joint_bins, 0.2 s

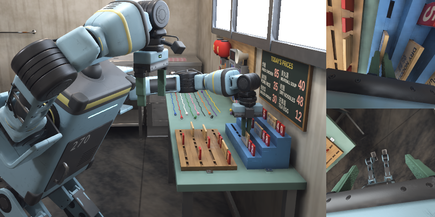R joints 160 30 -86 98 -53 106 -106, 415 -120 333, 0 0 -100, 0 -100 0, 110. L joints 120 56 -80 81 87 -97 -40, 575 411 76, 0 0 -100, 90 43 0, 7. Torso joints 335. Base. Camera 795 -901 541, -39 88 -27, 91 41 -1

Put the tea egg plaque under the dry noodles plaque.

128 128 128 128 128 128 128 255 126 128 128 128 127 130 128 0 128 128 128 128
